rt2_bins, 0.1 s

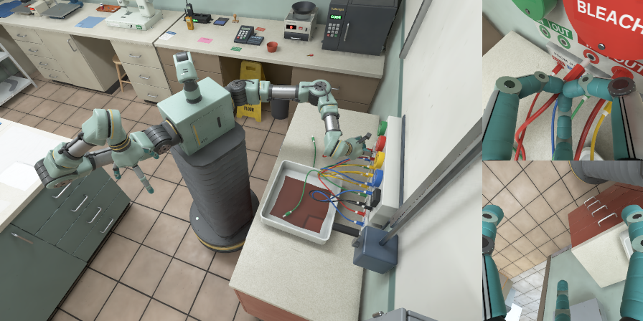R 217 -345 441, 0 0 -100, 57 82 0, 142, tips 0 -82 147, 71 41 147, -71 41 147. L 586 488 211, 17 82 -54, 97 -5 24, 2, tips 0 9 130, 9 -2 134, -8 -1 134. Base. Camera 852 -349 1132, -51 33 -79, 63 77 -8

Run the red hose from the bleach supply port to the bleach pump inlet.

0 128 128 128 128 128 128 0 128 128 128 128 128 128 128 128 128 129 129 128 128 128 128 255 128 128 128 128 128 128 128 128 128 128 128 128
